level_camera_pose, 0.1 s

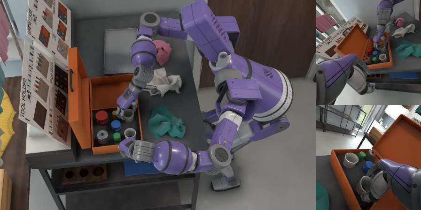R -162 1661 1149, -2 100 1, -80 -1 -60, 46, tips 15 16 124, 24 76 125, 7 76 125, -10 42 56. L -119 1525 851, 0 100 0, 60 0 -80, 32, tips 15 -23 124, 21 -70 126, 4 -70 125, -12 -70 122. Base. Camera 2507, -1 81 58, 100 2 0
R459915537498600501420499440046t500500500i500500500m500500500r500500500 L470881463500600500560500420032t500500500i500500500m500500500r500500500 B500500500

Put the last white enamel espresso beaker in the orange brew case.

R459916537498600501420499440051t500497500i500504500m500504500 L470881463500600500560500420031r500499500
